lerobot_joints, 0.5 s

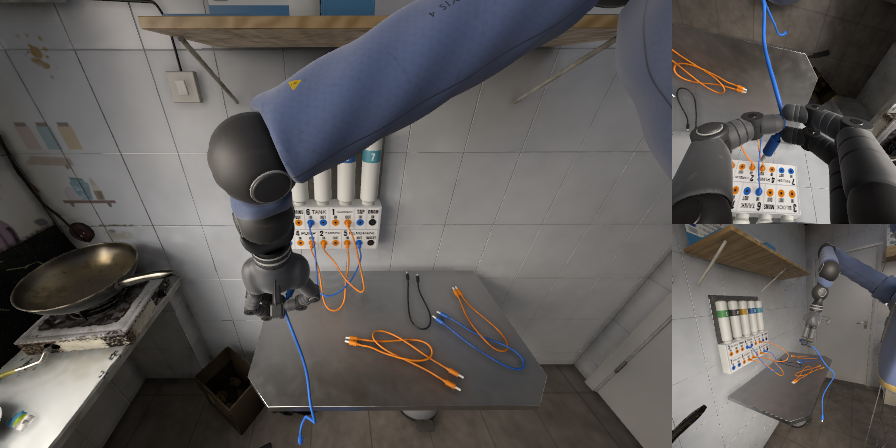R joints 130 4 -101 130 -62 11 113, 481 162 359, 23 8 -97, -26 96 2, 0, tips 0 -12 160, 15 7 161, -15 7 160. Torso joints 714. Base. Head 7 31. Camera 145 9 773, 85 11 -51, 13 -99 0
{"j1.pos": 130.1, "j2.pos": 3.6, "j3.pos": -101.2, "j4.pos": 130.3, "j5.pos": -62.1, "j6.pos": 11.3, "j7.pos": 113.2, "grip.pos": 0, "thumb_x.pos": 0.0, "thumb_y.pos": -11.7, "thumb_z.pos": 159.6, "index_x.pos": 15.2, "index_y.pos": 6.8, "index_z.pos": 161.2, "middle_x.pos": -15.2, "middle_y.pos": 7.2, "middle_z.pos": 160.1, "t1.pos": 713.6, "forward.pos": 0.0, "left.pos": 0.0, "turn_left.pos": 0.0, "pan.pos": 7.5, "tilt.pos": 30.8}

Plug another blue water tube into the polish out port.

{"j1.pos": 123.7, "j2.pos": 3.3, "j3.pos": -108.1, "j4.pos": 116.7, "j5.pos": -58.3, "j6.pos": 9.9, "j7.pos": 92.6, "grip.pos": 0, "thumb_x.pos": 0.0, "thumb_y.pos": -6.6, "thumb_z.pos": 156.5, "index_x.pos": 15.2, "index_y.pos": 1.6, "index_z.pos": 158.5, "middle_x.pos": -15.2, "middle_y.pos": 4.2, "middle_z.pos": 158.7, "t1.pos": 713.2, "forward.pos": -0.2, "left.pos": 0.0, "turn_left.pos": 0.0, "pan.pos": 7.4, "tilt.pos": 30.8}
